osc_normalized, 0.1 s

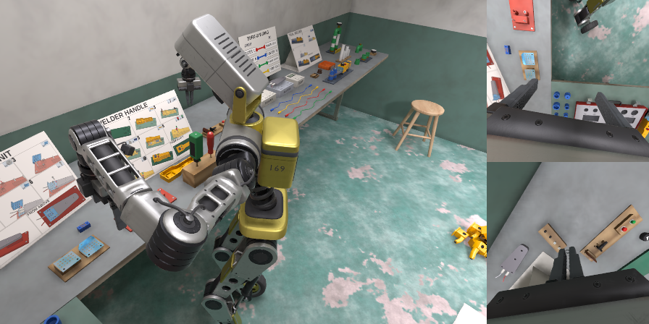R 369 -613 155, 0 0 -100, -91 -41 0, 7. L 339 329 316, 0 0 -100, -77 64 0, 110. Base. Camera -3 846 883, 4 -80 -59, -99 -9 6

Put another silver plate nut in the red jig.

[-0.040, 0.084, 0.085, 0.012, -0.001, 0.205, 0.92, 0.000, 0.000, 0.000, 0.000, 0.000, 0.000, -1.00, 0.000, 0.000, 0.000]
